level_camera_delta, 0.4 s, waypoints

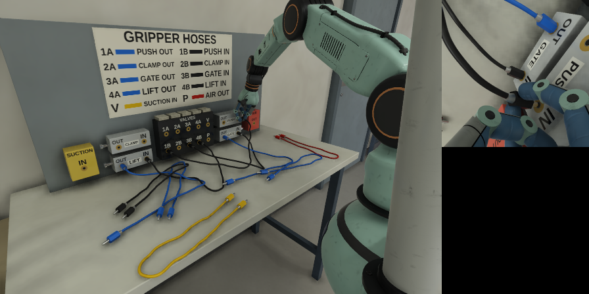R 103 287 1058, -18 96 22, -60 -28 75, 20, tips 0 28 99, 14 4 144, -11 3 142. Base. Camera 413, 0 37 93, 100 1 0

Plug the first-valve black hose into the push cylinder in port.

R499502504500500500485t500500500i485498492m513499494 B500500500
